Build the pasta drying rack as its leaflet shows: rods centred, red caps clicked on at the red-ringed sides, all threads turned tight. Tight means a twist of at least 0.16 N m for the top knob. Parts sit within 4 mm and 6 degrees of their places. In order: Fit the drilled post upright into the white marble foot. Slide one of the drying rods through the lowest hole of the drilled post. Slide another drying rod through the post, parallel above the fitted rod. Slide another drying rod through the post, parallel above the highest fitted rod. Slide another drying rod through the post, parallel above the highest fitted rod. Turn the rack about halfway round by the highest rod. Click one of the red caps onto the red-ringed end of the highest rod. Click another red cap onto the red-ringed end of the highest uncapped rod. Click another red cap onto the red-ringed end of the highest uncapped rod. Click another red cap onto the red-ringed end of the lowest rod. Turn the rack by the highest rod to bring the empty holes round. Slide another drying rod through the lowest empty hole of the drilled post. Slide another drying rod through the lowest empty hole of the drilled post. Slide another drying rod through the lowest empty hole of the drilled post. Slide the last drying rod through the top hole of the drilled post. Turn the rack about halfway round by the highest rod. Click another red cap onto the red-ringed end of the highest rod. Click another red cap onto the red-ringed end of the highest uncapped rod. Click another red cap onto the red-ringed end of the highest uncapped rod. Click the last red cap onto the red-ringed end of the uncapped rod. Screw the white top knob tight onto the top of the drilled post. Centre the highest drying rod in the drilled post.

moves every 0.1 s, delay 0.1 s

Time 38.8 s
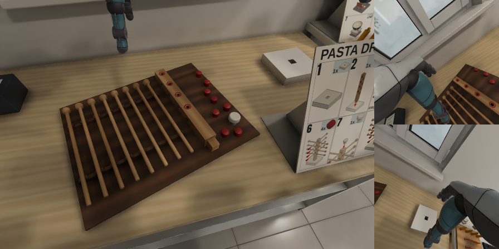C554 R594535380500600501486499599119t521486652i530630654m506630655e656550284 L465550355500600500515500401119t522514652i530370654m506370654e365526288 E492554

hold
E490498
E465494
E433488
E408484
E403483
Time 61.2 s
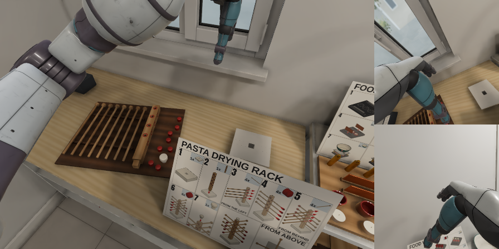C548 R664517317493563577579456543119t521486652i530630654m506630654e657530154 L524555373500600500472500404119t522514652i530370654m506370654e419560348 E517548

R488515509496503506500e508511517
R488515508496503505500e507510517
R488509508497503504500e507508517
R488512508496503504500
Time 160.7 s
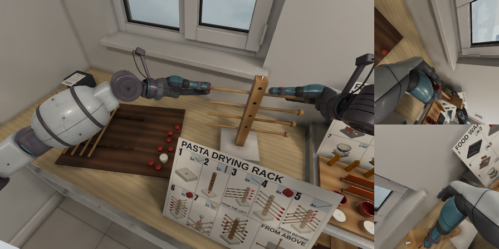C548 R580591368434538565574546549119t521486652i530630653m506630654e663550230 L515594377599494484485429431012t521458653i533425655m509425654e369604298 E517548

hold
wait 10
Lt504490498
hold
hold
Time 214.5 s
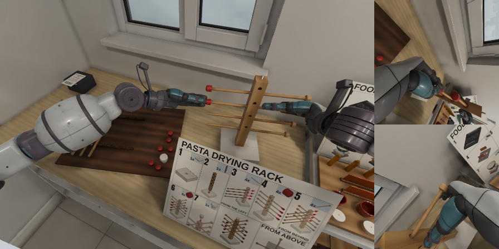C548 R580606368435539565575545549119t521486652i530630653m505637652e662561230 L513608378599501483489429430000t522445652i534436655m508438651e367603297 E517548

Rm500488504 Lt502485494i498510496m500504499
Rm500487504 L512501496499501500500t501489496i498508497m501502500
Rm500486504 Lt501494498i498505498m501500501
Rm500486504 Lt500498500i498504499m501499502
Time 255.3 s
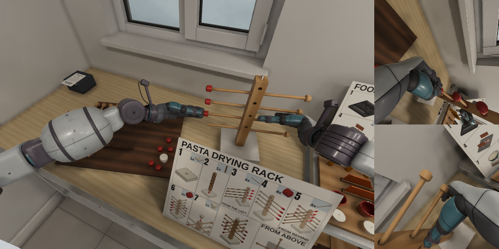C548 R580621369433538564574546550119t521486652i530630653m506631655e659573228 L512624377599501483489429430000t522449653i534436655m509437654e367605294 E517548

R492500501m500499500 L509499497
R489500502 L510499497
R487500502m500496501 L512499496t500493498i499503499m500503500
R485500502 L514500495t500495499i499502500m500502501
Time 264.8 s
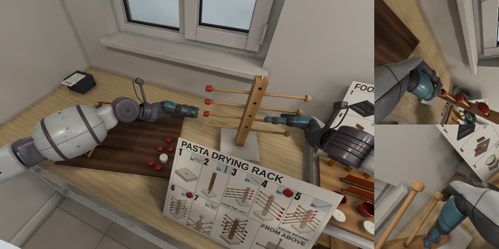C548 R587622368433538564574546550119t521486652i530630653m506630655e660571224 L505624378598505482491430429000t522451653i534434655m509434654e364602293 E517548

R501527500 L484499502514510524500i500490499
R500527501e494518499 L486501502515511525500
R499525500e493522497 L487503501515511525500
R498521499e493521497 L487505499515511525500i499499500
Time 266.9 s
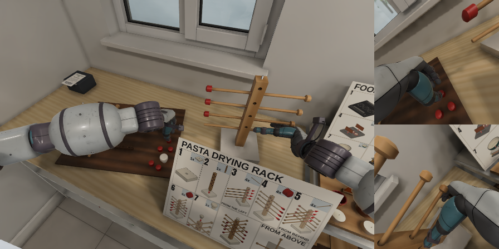C548 R581636369433538564574546550119t521486652i530630653m506630655e655586225 L480655377500600501487501401021t521463653i533421654m510421654e369592308 E517548

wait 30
L500502500
L498511500
L497520499499500501500
L497523499
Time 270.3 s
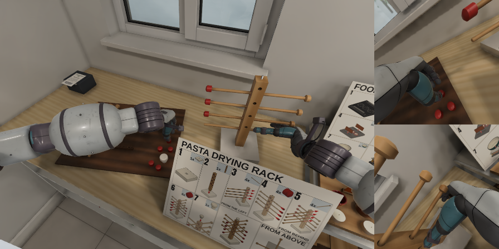C548 R581636369433538564574546550119t521486652i530630653m506630655e655586225 L480656377500600501487501401021t521463653i533421654m510421654e369593308 E517548

L499518500
L500510500
hold
L500500500
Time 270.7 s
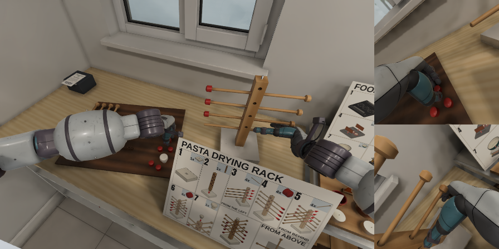C548 R581636369433538564574546550119t521486652i530630653m506630655e655586225 L479664377499600500487500401021t521463653i533421654m510421654e370595306 E517548

Li500501500m500501500
Lt500496500i500504500m500504500
hold
Li500504500m500504500
Lt500502500i500504500m499500500
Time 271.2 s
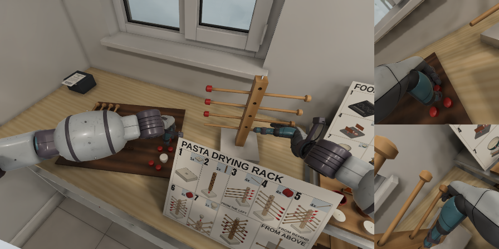C548 R581636369433538564574546550119t521486652i530630653m506630655e655586225 L479664377499600500487500401016t521460653i533423654m510424654e370595306 E517548

Lt500498500i500501500m499501500
Lt501493498i500501499m499502499
Lt501490498i500502499m500503499
Lt501495498i500501499m500502499
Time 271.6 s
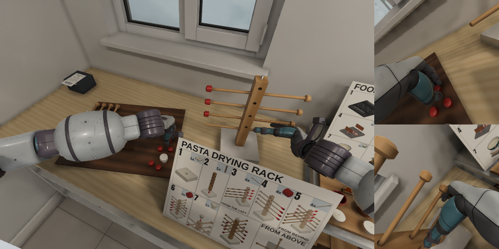C548 R581636369433538564574546550119t521486652i530630653m506630655e655586225 L479664377499600500487500401015t521460653i534425655m509425654e370595306 E517548

Li499503499
Lt500496499
hold
Lt501495499m500502499
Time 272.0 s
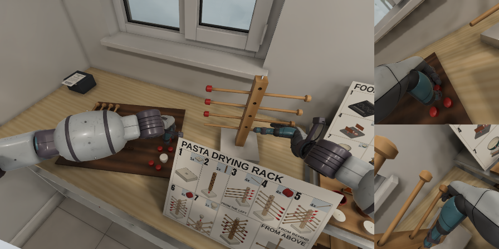C548 R581636369433538564574546550119t521486652i530630653m506630655e655586225 L479664377499600500487500401014t521459652i533424654m509425654e370595306 E517548

hold
hold
Lt500494499i500504499m500503499
hold
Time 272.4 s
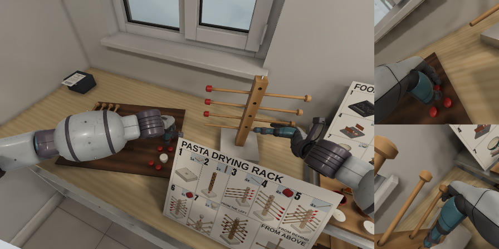C548 R581636369433538564574546550119t521486652i530630653m506630655e655586225 L479664377499600500487500401013t522459653i533424654m509425654e370595306 E517548

hold
Lt501493498
Lt501494498
Lt500498500i500501500m500501500
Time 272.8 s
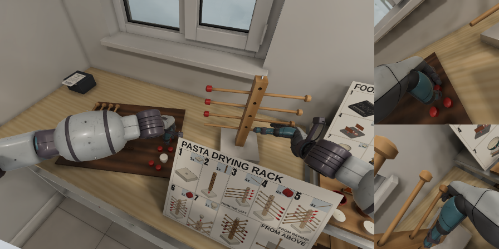C548 R581636369433538564574546550119t521486652i530630653m506630655e655586225 L479664377499600500487500401013t521459653i534425654m509426654e370595306 E517548

Lt500501500i500499500m500499500
hold
Lt500501500i500499500m500499500
Lt500501500i500499500m500499500
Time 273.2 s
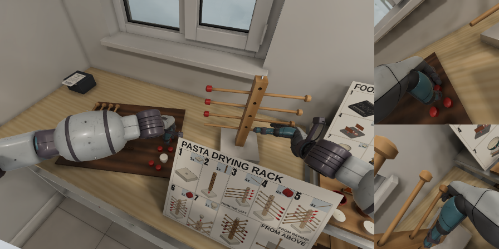C548 R581636369433538564574546550119t521486652i530630653m506630655e655586225 L479664377499600500487500401015t521460653i534423654m509424654e370595306 E517548

Lt500502500i500498500m500498500
hold
hold
L500493500t500501500m500499500
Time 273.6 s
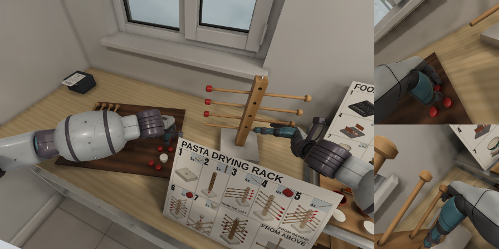C548 R581636369433538564574546550119t521486652i530630653m506630655e655586225 L479664377499600500487500401019t521462653i534421654m509423654e370595306 E517548

L500484500m500499500e497491504
L500478500
L500480500m500499500
L500487500
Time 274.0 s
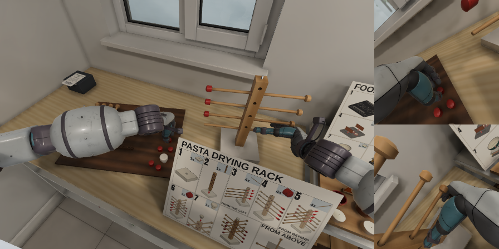C548 R581636369433538564574546550119t521486652i530630653m506630655e655586225 L479658377499600500487500401020t521462653i534421654m509422654e369593307 E517548

hold
hold
L500500500
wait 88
L500510501
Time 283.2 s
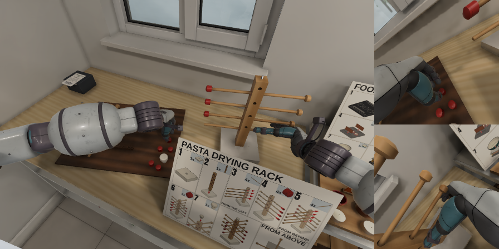C548 R581636369433538564574546550119t521486652i530630653m506630655e655586225 L479655377499600500487500401021t521462653i534421654m509421654e369592308 E517548

L501519502
L501524501
L501518501
L500510501
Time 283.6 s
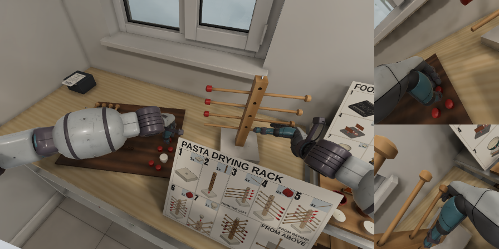C548 R581636369433538564574546550119t521486652i530630653m506630655e655586225 L479662377499600500487500401021t521462653i534421654m509421654e370594307 E517548

L500503500
L500500500
Lt500499500i500501500m500501500
Lt500496500i500504500m500504500
hold
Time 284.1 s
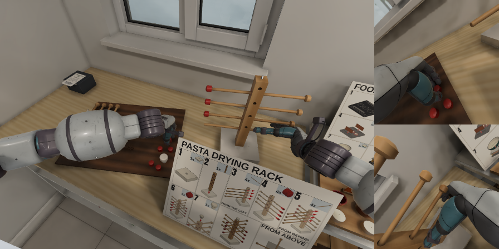C548 R581636369433538564574546550119t521486652i530630653m506630655e655586225 L479664378499600500487500401020t521462653i534422654m509421654e370595307 E517548

Lt500496500i500505500m500504500
Lt500501500i499502500m500501500
Lt501497499
Lt501492498i499502499m500502499
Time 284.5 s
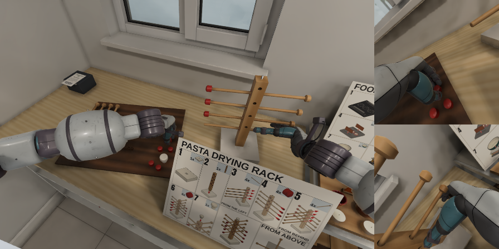C548 R581636369433538564574546550119t521486652i530630653m506630655e655586225 L479664378499600500487500401015t521461653i534425655m509425654e370595307 E517548

Lt502489497i499504498m500504498
Lt501493499i500503499m500502499
Li500504499m500503499
hold
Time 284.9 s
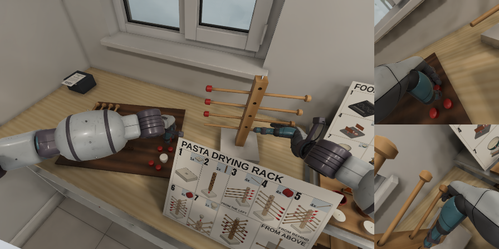C548 R581636369433538564574546550119t521486652i530630653m506630655e655586225 L479664378499600500487500401013t521459653i534425654m509425654e370595307 E517548

Lt500494498i499504499
hold
hold
Lt501493498
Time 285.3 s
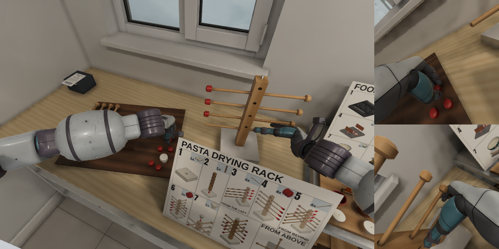C548 R581636369433538564574546550119t521486652i530630653m506630655e655586225 L479664378499600500487500401013t521459653i534425655m509425654e370595307 E517548

hold
Li499504499m500504499
Lt501492498
hold
L500494500i499505499
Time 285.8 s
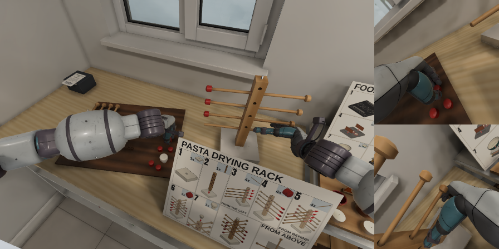C548 R581636369433538564574546550119t521486652i530630653m506630655e655586225 L479664378499600500487500401013t521459653i534425655m509425654e370595307 E517548

L500481500499500499500m499504498
L502469501497498495500e494486504
L505466502493494488500t500491498e491484502
L508471502488492481500
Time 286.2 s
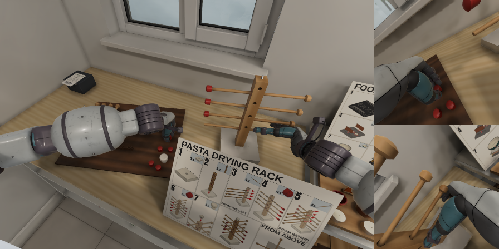C548 R581636369433538564574546550119t521486652i530630653m506630655e655586225 L479658378501600499487499401013t521459653i533425655m509425654e369593307 E517548

L509478503486491477500
L509484503485490476500i500505498
R499500500 L509487503485490476500
L509488503486490476500
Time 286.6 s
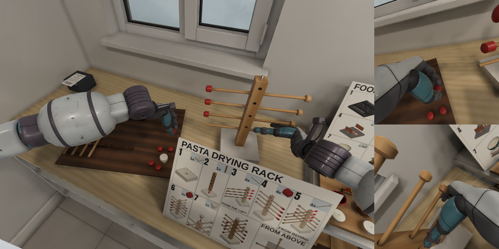C548 R581636369433538564574546550119t521486652i530630653m506630655e655586225 L484648378530594483497483401012t521458653i534425655m508425654e365589306 E517548

L510490502486490476500
L510492501485489476500e493502490
L511493501485489476500e494503490
L511494501486490476500e495506489
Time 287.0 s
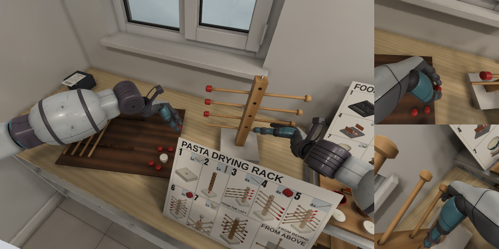C548 R580636369433538564574546550119t521486652i530630653m506630655e655586225 L490643378561574473502464407012t521458653i534426654m508425654e362590302 E517548

L511497501486490476500
L511498501486490476500
L512499501486489476500
L513500500486490476500
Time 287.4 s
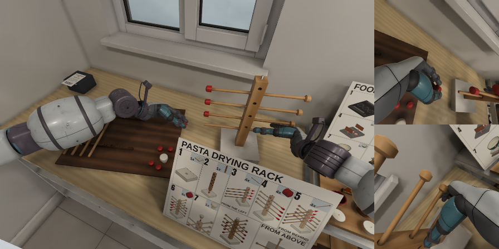C548 R580636369433538564574546550119t521486652i530630653m506630655e655586225 L496640379585544471500445416012t521458653i534426654m508425654e361594297 E517548

L513501499486490476500
L514501499487491479500
L519502498490493484500
L522500497494495490500
